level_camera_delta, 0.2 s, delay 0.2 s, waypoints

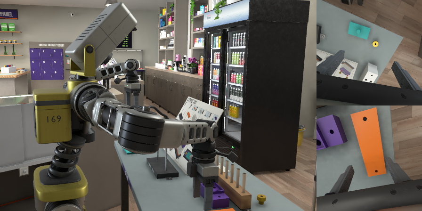R 132 419 855, -1 100 0, 24 0 -97, 74. L -132 258 1563, 0 100 0, -40 0 92, 110. Base. Camera 479, 0 16 99, 100 -1 0

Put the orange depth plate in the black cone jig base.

R505514489500501499500 L500500500500500500500 B500500500
